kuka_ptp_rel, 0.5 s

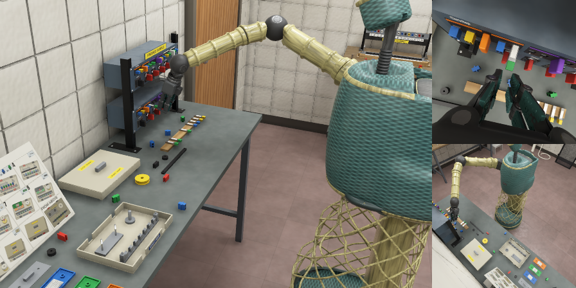R joints 114 20 55 77 -78 -58 52, 958 -64 1046, 34 0 -94, 2 -100 0, 19. Torso joints 671. Base. Camera 83 1638 1851, 30 -83 -46, -93 -35 4

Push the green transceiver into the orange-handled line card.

PTP_REL {A1 0.02, A2 0.05, A3 -0.01, A4 0.03, A5 -0.02, A6 0.07, A7 -0.01}
GRIP(0.0)
